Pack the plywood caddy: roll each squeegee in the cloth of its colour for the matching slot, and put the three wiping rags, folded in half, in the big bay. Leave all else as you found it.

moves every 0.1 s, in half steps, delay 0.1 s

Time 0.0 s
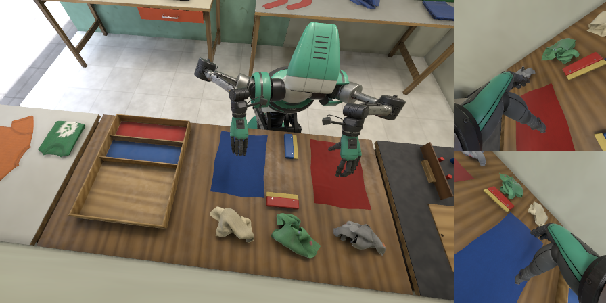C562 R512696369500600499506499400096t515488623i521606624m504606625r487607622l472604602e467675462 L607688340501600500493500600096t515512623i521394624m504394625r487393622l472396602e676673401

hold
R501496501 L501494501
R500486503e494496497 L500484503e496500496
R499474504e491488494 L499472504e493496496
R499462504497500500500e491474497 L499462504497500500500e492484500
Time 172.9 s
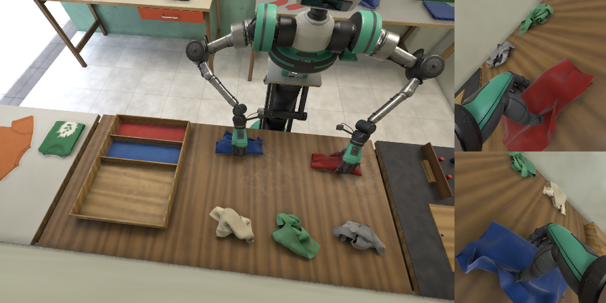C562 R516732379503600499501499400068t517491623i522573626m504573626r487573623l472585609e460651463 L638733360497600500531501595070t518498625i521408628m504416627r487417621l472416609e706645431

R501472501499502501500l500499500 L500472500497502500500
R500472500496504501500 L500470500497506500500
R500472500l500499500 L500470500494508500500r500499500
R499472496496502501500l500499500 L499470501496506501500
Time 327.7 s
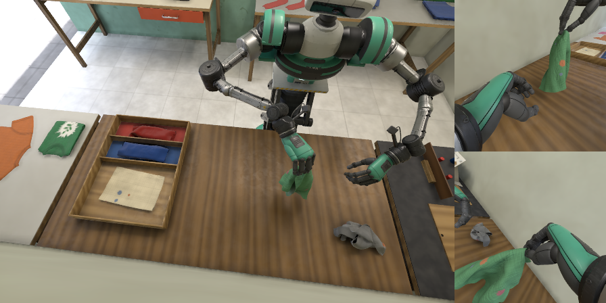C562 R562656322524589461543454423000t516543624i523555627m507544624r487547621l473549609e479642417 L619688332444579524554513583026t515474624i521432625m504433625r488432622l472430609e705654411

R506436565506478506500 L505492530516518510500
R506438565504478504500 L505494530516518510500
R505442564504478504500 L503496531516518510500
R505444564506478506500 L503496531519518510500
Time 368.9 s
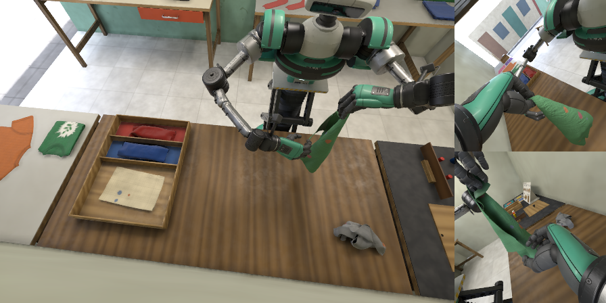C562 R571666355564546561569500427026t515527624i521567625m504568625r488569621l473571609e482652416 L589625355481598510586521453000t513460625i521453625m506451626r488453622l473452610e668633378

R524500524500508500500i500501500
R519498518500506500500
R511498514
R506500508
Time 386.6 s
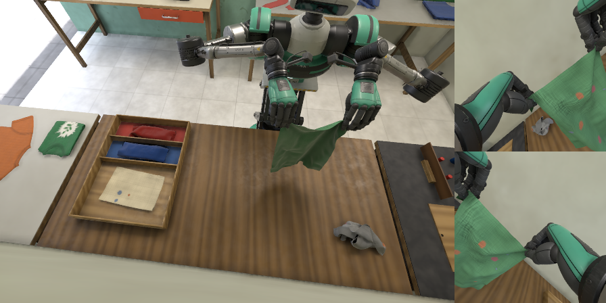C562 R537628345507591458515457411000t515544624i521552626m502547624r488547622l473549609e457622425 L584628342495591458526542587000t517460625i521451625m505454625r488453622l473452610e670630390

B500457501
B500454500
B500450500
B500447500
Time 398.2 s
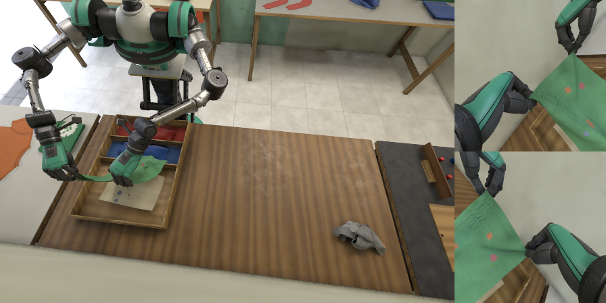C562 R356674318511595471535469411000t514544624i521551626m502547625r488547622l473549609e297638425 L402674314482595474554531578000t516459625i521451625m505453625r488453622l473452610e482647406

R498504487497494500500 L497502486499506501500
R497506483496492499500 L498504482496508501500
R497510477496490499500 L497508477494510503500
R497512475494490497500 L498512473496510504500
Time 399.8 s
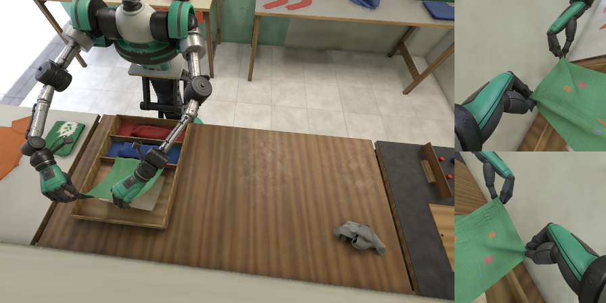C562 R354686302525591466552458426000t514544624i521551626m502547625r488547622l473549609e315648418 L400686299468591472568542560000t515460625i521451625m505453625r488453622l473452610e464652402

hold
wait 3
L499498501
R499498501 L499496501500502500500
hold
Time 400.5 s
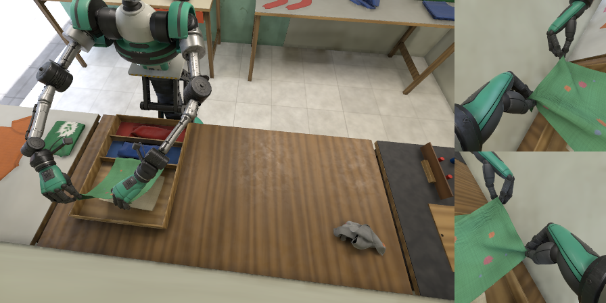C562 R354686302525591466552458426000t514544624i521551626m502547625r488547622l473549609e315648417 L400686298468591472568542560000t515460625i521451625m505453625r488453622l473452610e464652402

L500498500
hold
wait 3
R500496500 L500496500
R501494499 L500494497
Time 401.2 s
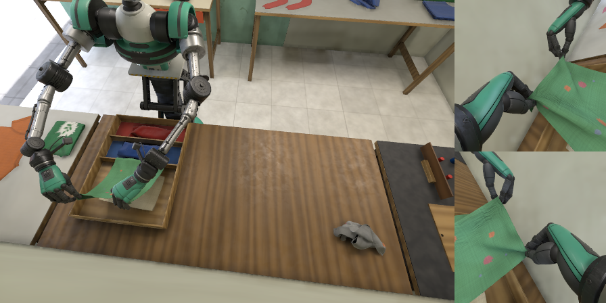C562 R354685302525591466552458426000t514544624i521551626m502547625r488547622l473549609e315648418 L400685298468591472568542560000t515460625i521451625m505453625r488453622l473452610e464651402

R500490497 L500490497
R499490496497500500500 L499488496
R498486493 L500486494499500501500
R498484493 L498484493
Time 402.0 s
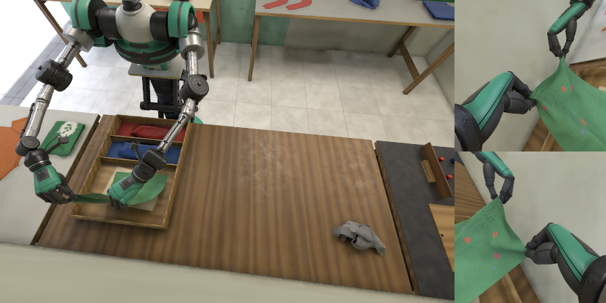C562 R354680300525590465552457427000t514544624i521551626m502547625r488547622l473549609e317646416 L399680296467590471568544559000t515460625i521451625m505453625r488453622l473452610e461648401

R499490496 L501490496
R500494497 L500494497
R501496499
R500498500
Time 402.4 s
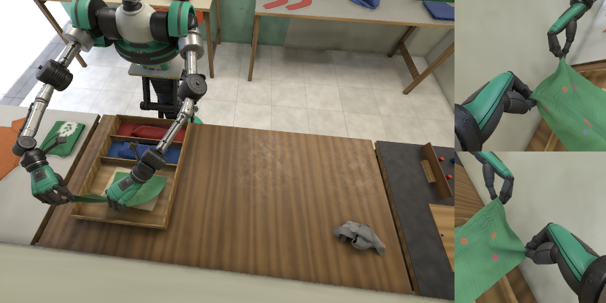C562 R354679299525590464552456427000t514544624i521551626m502547625r488547622l473549609e318645415 L399679295467590471568544560000t515460625i521451625m505453625r488453622l473452610e460647400

hold
hold
hold
R500506503499502499500 L501504501499498501500
R501514504499504499500 L501514501499494501500
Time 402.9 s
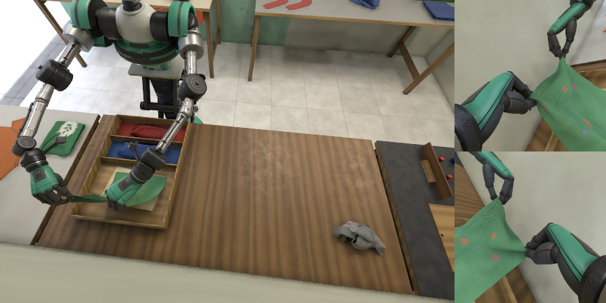C562 R354679299525590464552456427000t514544624i521551626m502547625r488547622l473549609e318645415 L399679295467590471567544560000t515460625i521451625m505453625r488453622l473452610e460647400

R501524504499508499500 L503526503499492501500
R503528506496512499500 L503534503497490503500
R504540510494514497500e469520517 L504542501496486504500
R506546514494514497500 L504550504496484504500e523528514
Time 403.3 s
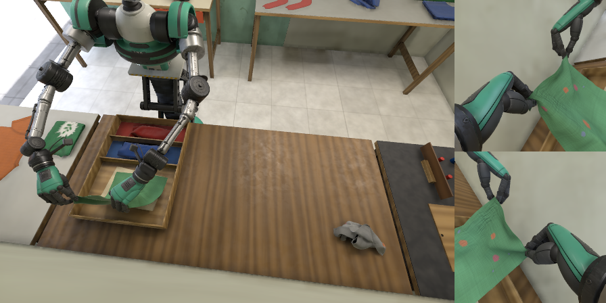C562 R354685300523589460546454424000t514544624i521551626m502547625r488547622l473549609e314649418 L400686295468589467562546564000t515460625i521451625m505453625r488453622l473452610e463653402

R506550517496514496500 L506552508496484504500e526526514
R506552520496514496500 L506552511496486504500
R505552521497512497500 L506554517497490503500
R507550524500510500500 L506550520499490501500
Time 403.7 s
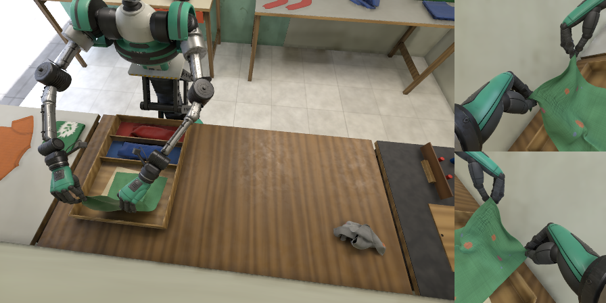C562 R355696303521587455537451421000t514544624i521551626m502547625r488547622l473549609e309652422 L401696297469587462554549568000t516460625i521451625m505453625r488453622l473452610e468658405

R507548527501508501500 L506548523501490499500
R509546528503508500500 L505544527503492497500
R507542532504508501500 L505540532503494497500
R508536538504508501500 L503538537504494499500
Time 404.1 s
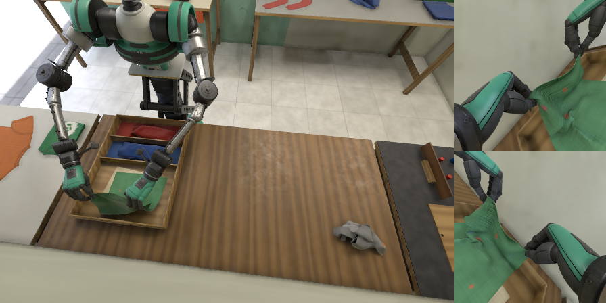C562 R357705309518588456533452418000t514544624i521551626m502547625r488547622l473549609e307658425 L402706302472588461551548572000t516460625i521451625m505454625r488453622l473452610e472662409

R506532542504506501500 L506534540506492497500
R505530544504506501500 L506532542506492497500
R506530545506506503500 L508532544504494496500
R508532544506506503500 L508532544504494496500
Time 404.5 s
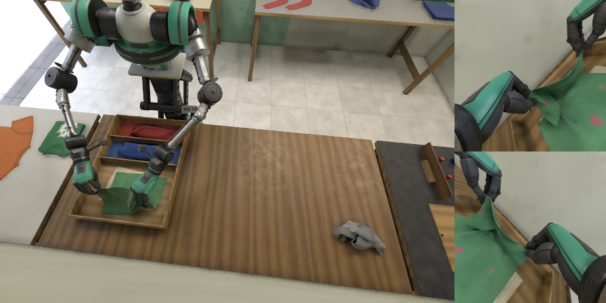C562 R358712318515590458530456415000t514544624i521551626m502547625r488547622l473549609e304667432 L404713311476590463548544576000t516460625i521451625m505454625r488453622l473452610e476669415

R508532544506506503500 L506530542506494497500
R506530542506506503500 L508530541506494497500
R506530545506506503500e490522527 L508530541506496497500
R508530544506504503500 L508532544506496497500
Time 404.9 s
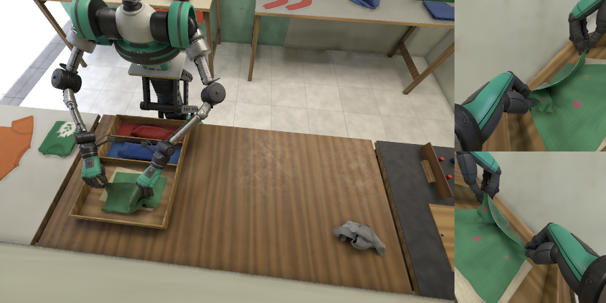C562 R359718327512591461527459413000t514544624i521551626m502547625r488547622l473549609e303673439 L405719320479591465546541579000t516460625i521451625m505454625r488453622l473452610e479675421

R508530544506504503500 L506530545506496497500
R506528545507504501500 L506530545506494497500
R508526547507504501500 L506528545507494496500
R508524547509504503500 L506526545507496496500e514510522
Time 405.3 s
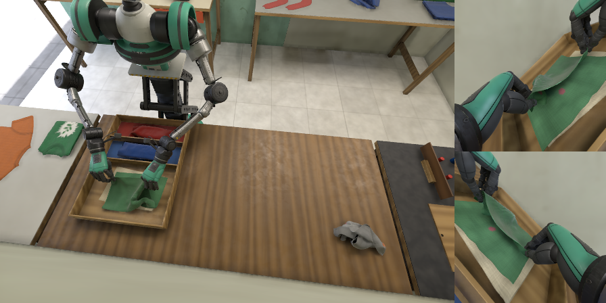C562 R360725336510593465525464410000t514544624i521551626m502547625r488547622l473549609e301676444 L407726329483593468544536582000t516459625i521451625m505454625r488453622l473452610e482680428

R508520541509504503500 L506520540507496496500
R506516534507504501500 L505518532506498497500
R503514525 L503514525506498497500
R502510518504502501500 L502510518
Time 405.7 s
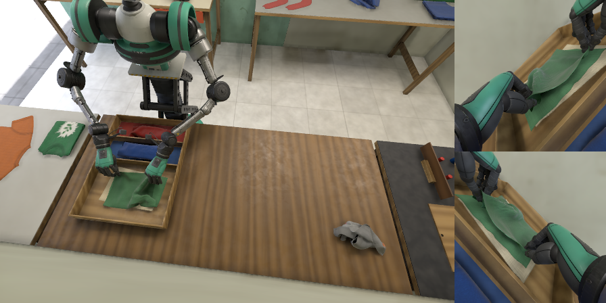C562 R362728343508595469523468408000t514544624i521552626m502547625r488547622l473549609e301679448 L408729336485595472543532585000t516459625i521451625m505453625r488453622l473452610e484682431

L502504510
hold
hold
hold
R499494499 L499494499500496500500
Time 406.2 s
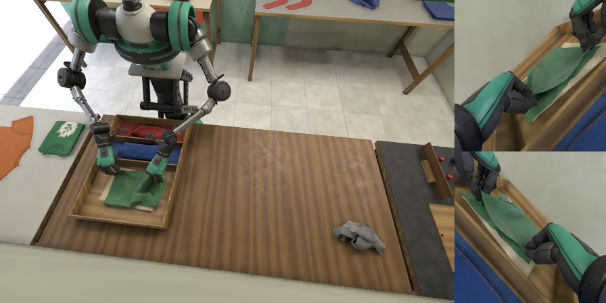C562 R362729344507595470522469408000t514544624i521552626m502547625r488547622l473549609e301679448 L408730338486595472543531585000t516459625i521451625m505453625r488453622l473452610e485682432

R499488496499500499500 L500488497499492499500
R498480490499498499500 L500482494499488499500
R498476487500498497500 L503478489497486497500
R496468482499496496500 L503468483497482497500
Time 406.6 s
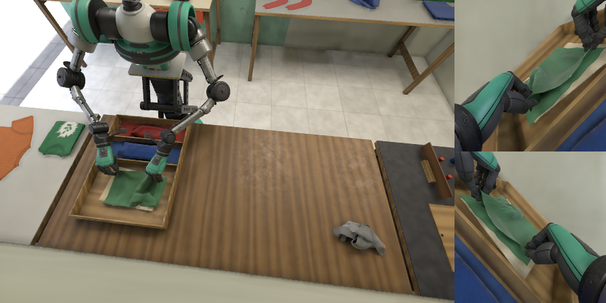C562 R361726343508595470523469408000t514544624i521552626m502547625r488547622l473549609e300677447 L408727337488595471538532587000t516459625i521450625m505454625r488453622l473452610e483683432

R494462477497496497500 L503464480497478497500
R495460473497496497500 L501460476496476496500
R497458472499496496500 L500460475496476496500
R495458470497496494500 L501458470496478496500
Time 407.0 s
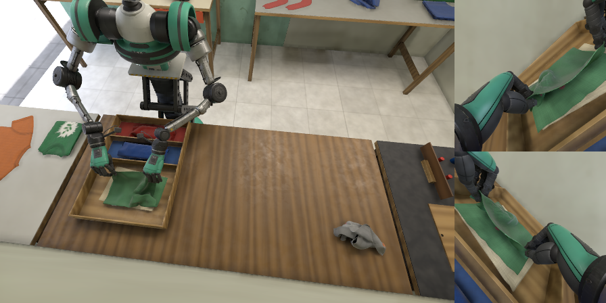C562 R361719338511594469525467409000t514544624i521552626m502547625r488547622l473549609e299674444 L409720332495594467525533591000t517459625i521450625m505454625r488453622l473452610e477685430

R494458466496496496500 L500460469494480494500
R494458463496496496500 L498458465493482493500
R494456460494496494500 L495458462491482494500
R492456456493496496500e501472473 L497458458493482496500
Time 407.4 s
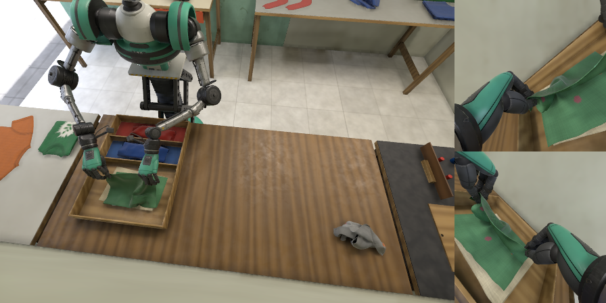C562 R360710331515593467526464411000t514544624i521551626m502547625r488547622l473549609e299669439 L409711325503593463513537592000t517459625i521450625m505454624r488453622l473452610e470684426

R494458455493496496500 L495460456493482496500
R495458453494496494500 L495460453491484494500
R494462455494498494500 L495462453491486494500
R494462452494498494500 L497462452494488494500e467470465
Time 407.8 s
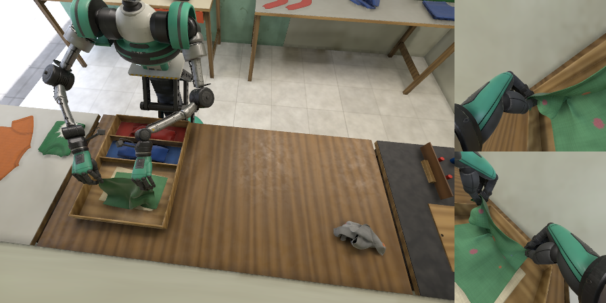C562 R359702322520591463528459413000t514544624i521551626m502547625r488547622l473549609e300664433 L408703315511590458504541591000t517459625i521450625m505454624r488453622l473452610e461680419

R492464451493498496500 L497464452494492494500e468466466
R495472448493498496500 L495472451493494496500e466468469
R494480446493500496500 L494482449493494496500e464470474
R494492452494500497500 L494492455493496496500e466474478
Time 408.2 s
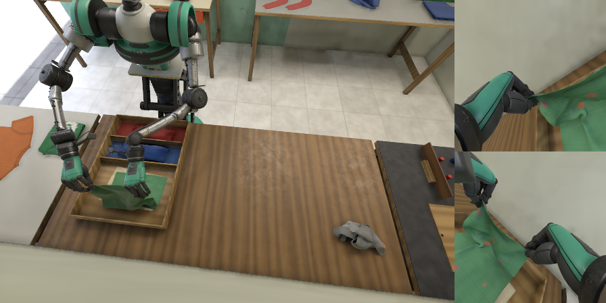C562 R357695311523588459528454416000t514544624i521551626m502547625r488547622l473549609e305659427 L408697305517588455500545589000t517459625i521450625m505454624r488453622l473452610e454674413

R492496459494500497500 L495498459493498499500e473478482
R495498468 L497502469494500500500e480482489
R498502479496502499500 L498502479
R500498489 L498500490
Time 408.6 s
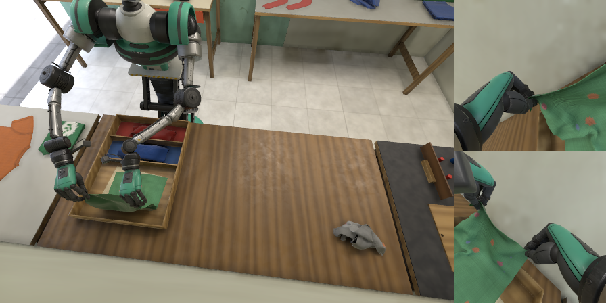C562 R356694303524587457527451417000t514544624i521551626m502547625r488547622l473549609e310657423 L407697297519586452500549587000t517460625i521450625m505455624r488453622l473452610e449670410

hold
hold
hold
hold
hold
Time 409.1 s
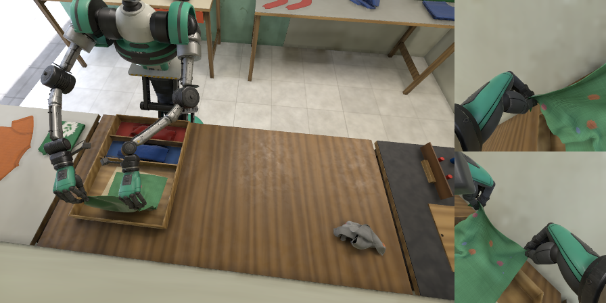C562 R356694302524586456526450417000t514544624i521551626m502547625r488547622l473549609e310657423 L407697296518586452500549587000t517460625i521450625m505455624r488453622l473452610e449669410

hold
R500500500
R500498500 L500496500
R500494500 L501492499
R501488499 L501486499
R500484497 L501482499
R500480497500502500500 L501478499499500499500
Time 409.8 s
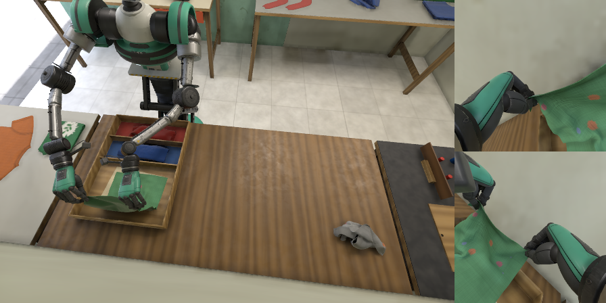C562 R356693302524586456526450417000t514544624i521551626m502547625r488547622l473549609e310656422 L407695296518586452500549587000t517460625i521450625m505455624r488453622l473452610e449669409

R497476497 L503472497
R499472496499502501500 L503468497500500497500
R499470496 L501466496
R500472497500502500500 L501468496
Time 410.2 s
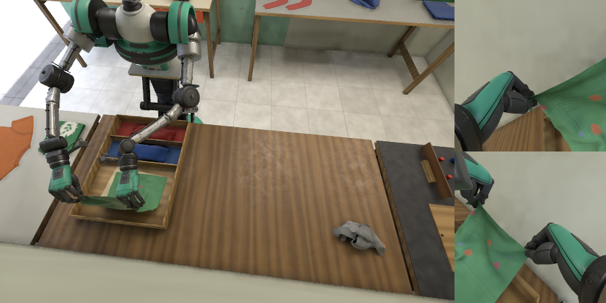C562 R356688301523586455525450417000t514544624i521551626m502547625r488547622l473549609e310654422 L407689295520585452500549587000t517460625i521450625m505455624r488453622l473452610e449667408

R499472496500502500500 L503470497500500497500
R499474496499502501500 L503470497
R500476497 L503472497
R499482499500502500500 L501478499
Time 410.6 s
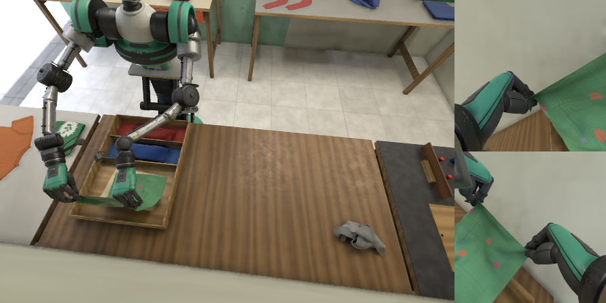C562 R356683300522586454525450417000t514544624i521551626m502547624r488547622l473549609e310653421 L408683294521585452501549587000t517460625i521450625m505455624r488453622l473452610e449665407

R499486499 L501486499
R499492499 L501490499
hold
hold
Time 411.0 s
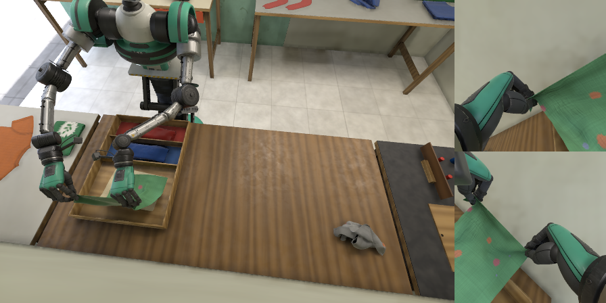C562 R355681300522586455524450417000t514544624i521551626m502547624r488547622l473549609e310652421 L408681294521585452501549587000t517460625i521450625m505455624r488453622l473452610e449664407

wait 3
R501506501 L500506500
R501512501 L499514501
R501522501 L499524501
R500528503 L499530501
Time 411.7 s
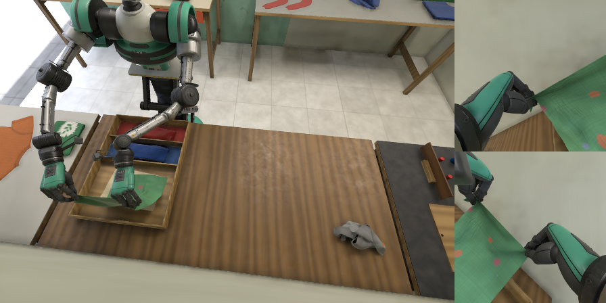C562 R356682300522586454524450417000t514544624i521551626m502547624r488547622l473549609e310653421 L408682294521585452501549587000t517460625i521450625m505455624r488453622l473452610e449665407

R502538507 L500540500
R503542508 L500544503
R503546511 L502546507500500503500
R502546516 L503546511
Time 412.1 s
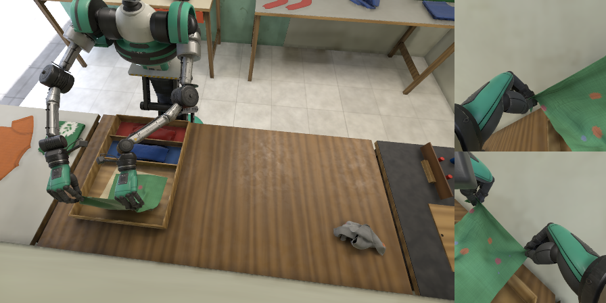C562 R356690301522586455524450417000t514544624i521551626m502547624r488547622l473549609e311657422 L408691294521585452501549587000t517460625i521450625m505455624r488453622l473452610e448668409

R502546518501500501500e494516511 L503546514500498503500
R502544521e493516513 L502544518501498504500
R502542524501500501500 L503542523503496503500
R502542527504500501500 L505540527503496503500
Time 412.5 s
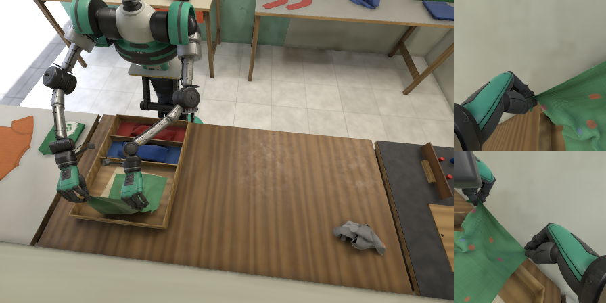C562 R356700305521587455524451416000t514544624i521551626m502547624r488547622l473549609e309661425 L408700297519586453499548588000t517460625i521450625m505455624r488453622l473452610e450672412

R505536530 L503536531503498503500e517522514
R503532534504498501500 L503534534504498501500
R505532538504498501500 L505530538504498501500
R503530540504498501500 L503528540504498501500
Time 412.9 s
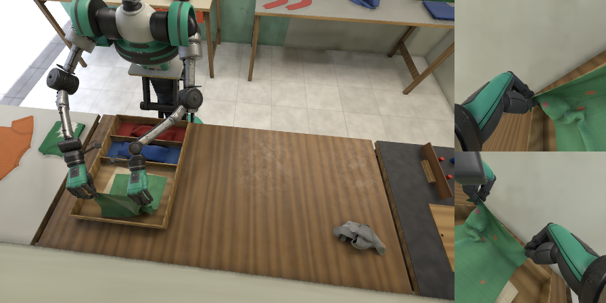C562 R357707311521588458526454415000t514544624i521551626m502547625r488547622l473549609e307665430 L409708304519587455496546589000t517459625i521450625m505455624r488453622l473452610e453677415

R505528541504498501500 L505530541504498501500
R505528541504498501500 L506530540504496501500
R505528541504498501500 L506530540506496503500
R505528541504498501500 L506528540506496503500
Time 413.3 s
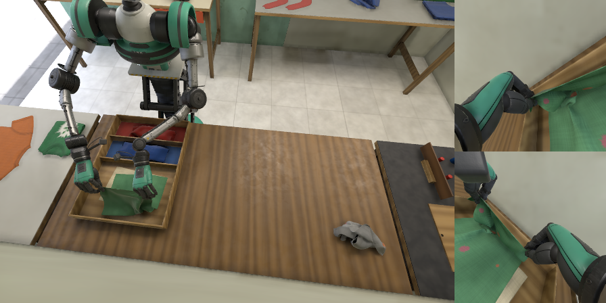C562 R358714319520590461527456414000t514544624i521551626m502547625r488547622l473549609e304670435 L410714312518589458494544590000t517459625i521450626m505455624r488453622l473452610e457682420

R503528540506498503500 L505528538504498504500
R506528540507498501500 L503528540504496504500
R506526540507498501500 L505528541507496504500
R505526541504498501500 L505526541507496504500
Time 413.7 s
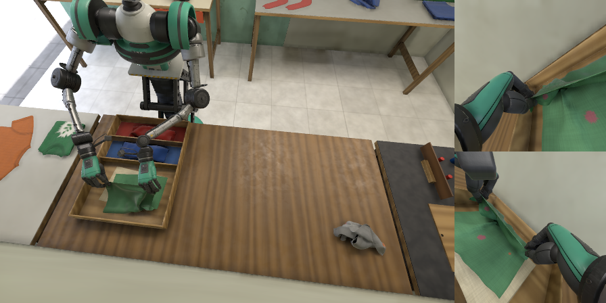C562 R359720328520591464529460413000t514544624i521551626m502547625r488547622l473549609e302673440 L411720320517591461491540591000t517459625i521450626m505455624r488453622l473452610e459686425

R505524541506498503500 L506526540506496503500e519514521
R505524541506498503500 L505524541506496503500
R503522540507498504500 L506524542507496504500
R505522538507496504500 L505522541506496506500
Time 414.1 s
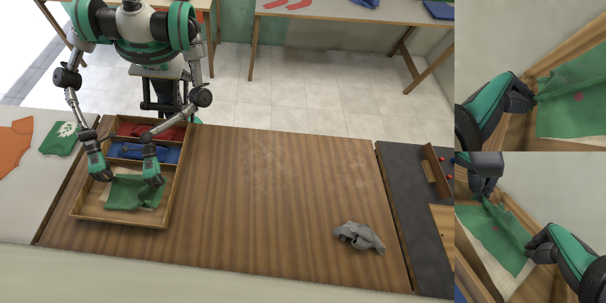C562 R360725336518593468530464412000t514544624i521551626m502547625r488547622l473549609e299675445 L412725329515593466488536592000t518459625i521450626m505454624r488453622l473452610e463689430

R505516535506496503500 L505520538506496506500
R503514531506498503500e489498511 L503516531506496503500
R503510523e493498507 L503512523506498503500
R503506514503500503500 L503508517503498503500
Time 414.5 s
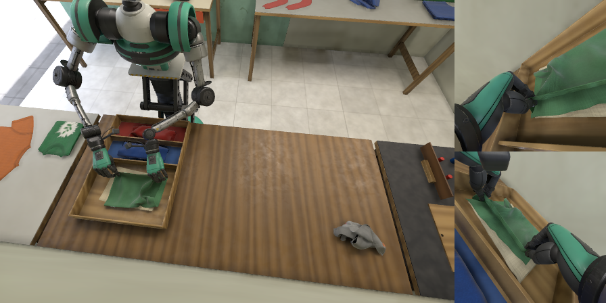C562 R361728343517595472533468411000t514544624i521551626m502547625r488547622l473549609e297675447 L413729336513594470484532593000t518459625i521450626m505454624r488453622l473452610e465691434

R500504508
hold
hold
hold
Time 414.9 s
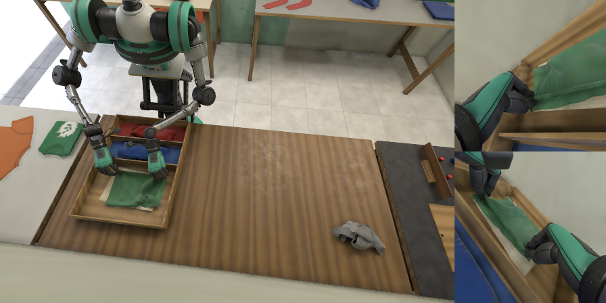C562 R361729345516595473533469411000t514545624i521551626m502547625r488547622l473549609e297675448 L413730338512595471483531594000t518459625i521450626m505454624r488453622l473452610e465692435

R500492497 L500492497
R500484492499498499500 L498484493500500497500
R498474484497498497500 L497474486499500496500
R498468479496498499500 L497466480496500496500
R498458473494500497500 L498456473496500496500
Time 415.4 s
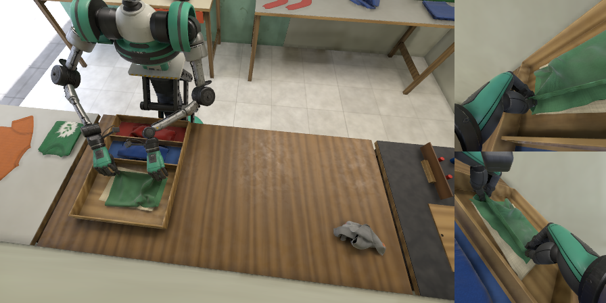C562 R361725342517594472533468411000t514545624i521551626m502547625r488547622l473549609e297674446 L413726336514594470484532593000t518459625i521450626m505454624r488453622l473452610e464691433

R497450469496500496500 L497450469494500494500
R497448466496498496500 L497448466494502494500
R495448465494498497500 L497450466494502494500e491480469
R495450465493498496500 L495450465496500493500e490478468
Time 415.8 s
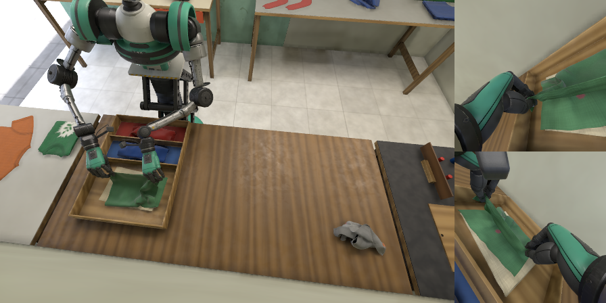C562 R360716336519593469533464413000t514544624i521551626m502547625r488547622l473549609e296670442 L412717329517593466486536592000t518459625i521450626m505455624r488453622l473452610e462687427

R495450462494498494500 L494448463496500493500e487476468
R495450462496498496500 L494448463494502494500
R495448462494498497500 L495448462494502494500
R494450460494498497500 L497452460494500494500
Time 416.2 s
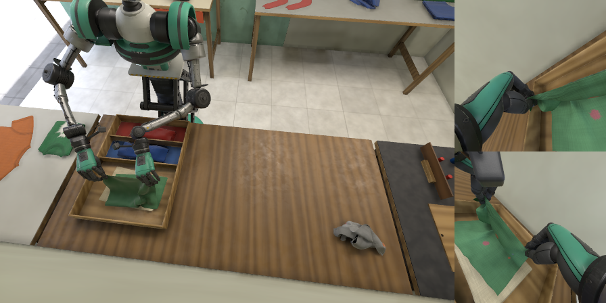C562 R359705328523591466533460415000t514544624i521551626m502547625r488547622l473549609e297665437 L411706322521590463488540591000t518459625i521450626m505455624r488453622l473452610e459682421

R495452459494498497500 L495452459494500494500
R495454456496498496500 L494454458494502494500
R494458455496500496500 L494456458494502494500
R494458452494500497500 L494456455496500496500
